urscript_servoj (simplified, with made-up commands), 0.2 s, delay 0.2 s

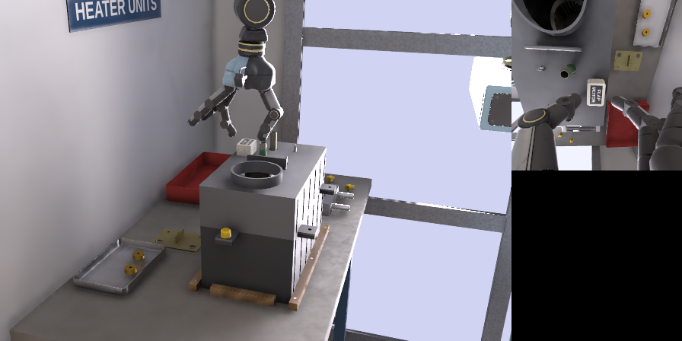R joints 6 37 16 115 -23 28 26, 660 68 296, 5 -1 -100, 100 1 5, 52, tips 0 -39 176, 30 124 157, 0 36 178, -30 122 159. Torso joints 656. Base. Camera 276 1221 651, 28 -89 -35, -95 -30 2
servoj([0.1089, 0.6488, 0.2833, 2.0047, -0.4010, 0.4931, 0.4592])
rq_move(168)
set_thumb([0.000, -0.039, 0.176])
set_index([0.030, 0.124, 0.157])
set_middle([0.000, 0.036, 0.178])
set_ring([-0.030, 0.122, 0.159])
set_torso([0.656])
set_base([0.000, 0.000, 0.0000])

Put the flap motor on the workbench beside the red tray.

servoj([0.0821, 0.6946, 0.2516, 2.0028, -0.4189, 0.4459, 0.4787])
set_thumb([0.000, -0.039, 0.175])
set_ring([-0.030, 0.126, 0.155])
set_base([0.000, 0.000, 0.0001])
